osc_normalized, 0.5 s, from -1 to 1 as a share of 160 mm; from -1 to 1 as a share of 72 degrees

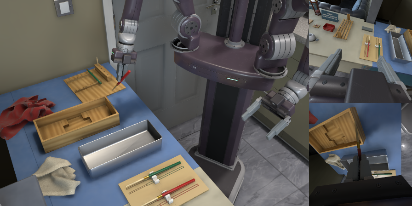R 330 -351 225, 35 -1 -94, -73 62 -28, 8. L 383 231 276, 79 -39 -47, -44 -90 2, 94. Base. Camera 1156 295 971, -66 -38 -65, -50 86 0

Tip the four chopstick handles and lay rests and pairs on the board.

[0.306, 0.553, -0.049, -0.188, 0.029, 0.401, 1.00, 0.006, 0.004, -0.003, 0.000, 0.000, 0.000, -1.00, 0.000, 0.000, 0.000]
